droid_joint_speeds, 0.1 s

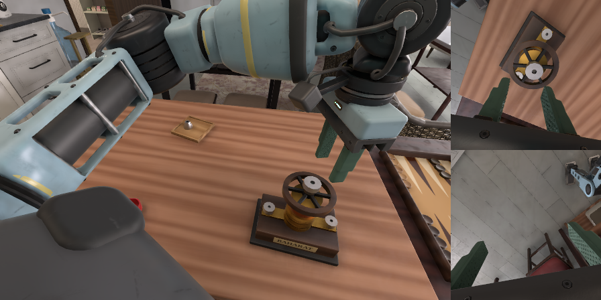R joints 137 34 56 132 63 97 8, 14 -526 1052, 0 0 -100, 0 100 0, 110. L joints 130 24 -81 97 -78 102 -151, 483 79 1045, 1 -1 -100, 72 70 0, 44. Torso joints 383. Base. Head 40 42. Camera 187 54 1293, 57 47 -67, 64 -77 0

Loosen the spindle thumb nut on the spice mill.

[0.00, 0.00, -0.01, 0.00, 0.00, 0.00, -0.01, 0.00, -0.07, 0.09, -0.01, 0.07, -0.06, -0.01, -0.25, 0.60, 0.000, 0.000, 0.000, 0.00, 0.00, 0.00]
